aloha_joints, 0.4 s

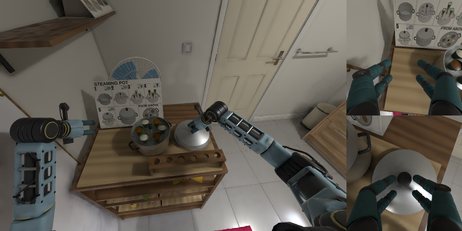R joints 37 42 -41 95 -133 72 -76, 581 -225 112, 44 16 -89, 34 -94 0, 33, tips 19 -24 131, 19 25 131, -19 25 131, -19 -25 131. L joints 18 18 1 119 17 -94 98, 558 291 234, 67 1 -74, 1 -100 0, 51, tips 18 34 131, 19 -34 131, -19 -34 131, -19 34 131. Torso joints 802. Base. Camera 135 -16 652, 71 -13 -69, -18 -98 0
[0.321, 0.319, 0.022, 2.077, 0.294, -1.644, 1.709, 0.46, 0.018, 0.034, 0.131, 0.019, -0.034, 0.131, -0.019, -0.034, 0.131, -0.019, 0.034, 0.131, 0.642, 0.738, -0.707, 1.663, -2.314, 1.257, -1.334, 0.30, 0.019, -0.024, 0.131, 0.019, 0.025, 0.131, -0.019, 0.025, 0.131, -0.019, -0.025, 0.131, 0.802, 0.000, 0.000, 0.000]

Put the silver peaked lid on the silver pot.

[0.322, 0.319, 0.021, 2.076, 0.293, -1.644, 1.709, 0.47, 0.018, 0.034, 0.131, 0.019, -0.034, 0.131, -0.019, -0.034, 0.131, -0.019, 0.034, 0.131, 0.639, 0.737, -0.710, 1.659, -2.318, 1.250, -1.335, 0.07, 0.019, -0.010, 0.127, 0.019, 0.004, 0.124, -0.019, 0.005, 0.125, -0.019, -0.004, 0.125, 0.802, 0.000, 0.000, 0.000]
